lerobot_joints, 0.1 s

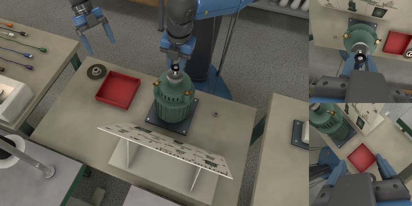R joints 45 -1 111 32 -109 -83, 394 -372 303, 33 37 -87, 75 -67 0, 80. L joints -40 21 89 0 -110 30, 447 -91 315, 0 0 -100, -17 -99 0, 31. Torso joints 844. Base. Camera 938 -45 914, -49 -13 -86, -20 98 -3
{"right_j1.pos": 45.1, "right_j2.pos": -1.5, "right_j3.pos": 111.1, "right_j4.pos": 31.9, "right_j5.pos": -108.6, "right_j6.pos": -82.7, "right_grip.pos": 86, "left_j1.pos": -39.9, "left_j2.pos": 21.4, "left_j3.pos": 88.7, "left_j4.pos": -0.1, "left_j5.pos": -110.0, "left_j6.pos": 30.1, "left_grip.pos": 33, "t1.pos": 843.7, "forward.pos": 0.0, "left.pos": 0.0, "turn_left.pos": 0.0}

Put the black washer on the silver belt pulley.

{"right_j1.pos": 45.1, "right_j2.pos": -1.5, "right_j3.pos": 111.1, "right_j4.pos": 31.9, "right_j5.pos": -108.6, "right_j6.pos": -82.7, "right_grip.pos": 86, "left_j1.pos": -39.8, "left_j2.pos": 21.3, "left_j3.pos": 88.2, "left_j4.pos": -0.1, "left_j5.pos": -109.4, "left_j6.pos": 29.9, "left_grip.pos": 1, "t1.pos": 843.7, "forward.pos": 0.0, "left.pos": 0.0, "turn_left.pos": 0.0}
